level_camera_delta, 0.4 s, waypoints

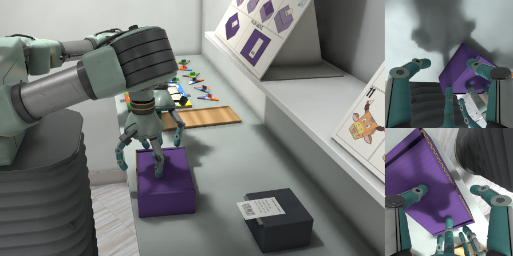R -115 549 904, 0 100 1, -62 0 78, 93, tips 0 -55 147, 47 27 147, -47 28 147. L -86 559 1037, 6 92 -39, 93 -19 -31, 80, tips 0 48 147, 41 -24 147, -42 -24 146. Base. Camera 1386, 0 44 90, 100 -1 0

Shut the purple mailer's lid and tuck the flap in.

R506480501499500501501t500500500i500500500m500500500 L500510500503500498497t500500501i500500500m510495501 B500500500
